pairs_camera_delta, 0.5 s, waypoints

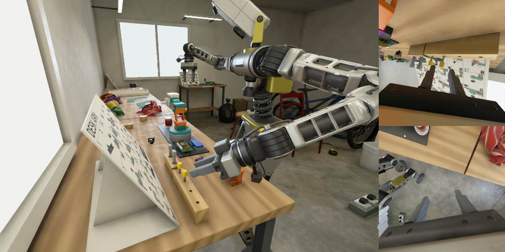R -3 -320 1218, 0 95 32, -78 -20 60, 64. L 21 118 478, -82 39 42, -32 30 -90, 32. Base. Camera 352, -1 -95 -32

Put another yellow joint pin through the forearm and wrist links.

L: position x=-27 y=+10 z=+12 rotation rx=+0.4 ry=-0.3 rz=-0.4 | base forward=+0 left=+0 turn_left=+0.0
